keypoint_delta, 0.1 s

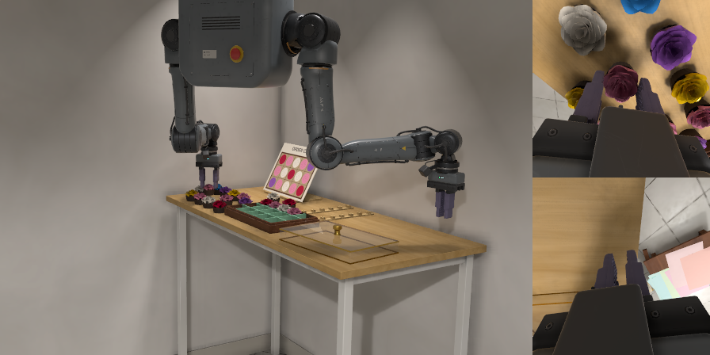R 523 413 1889, 0 100 0, 67 0 -74, 16. L -220 463 2587, 0 100 0, 97 0 -24, 44. Base. Camera 1299, 0 16 99, 100 -1 0

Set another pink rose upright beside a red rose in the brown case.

R500500500500500500500500500 L505461493496500501504500499 B500500500
